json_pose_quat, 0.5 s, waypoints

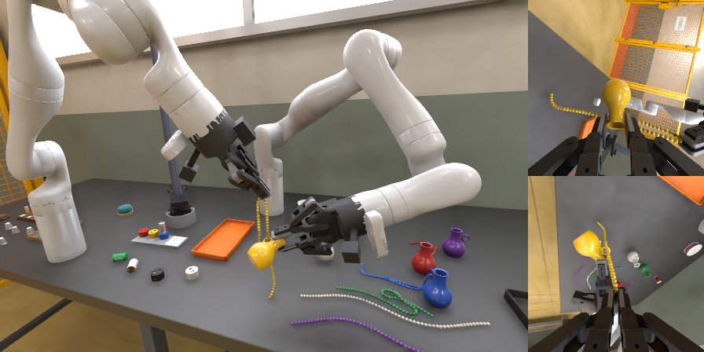R 471 139 253, 0 57 -82, -92 32 22, 4. L 493 182 147, -35 -89 -30, 6 -34 94, 24. Camera 883 -5 397, -90 34 -28, 36 93 -5
{"right": {"position": [0.471, 0.139, 0.253], "rotation": [0.166, -0.529, 0.794, 0.249], "gripper": 0.004}, "left": {"position": [0.493, 0.182, 0.147], "rotation": [0.570, 0.802, -0.079, -0.162], "gripper": 0.024}}

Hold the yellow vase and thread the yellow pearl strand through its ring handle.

{"right": {"position": [0.421, 0.106, 0.207], "gripper": 0.000}, "left": {"rotation": [0.571, 0.801, -0.079, -0.162], "gripper": 0.000}}
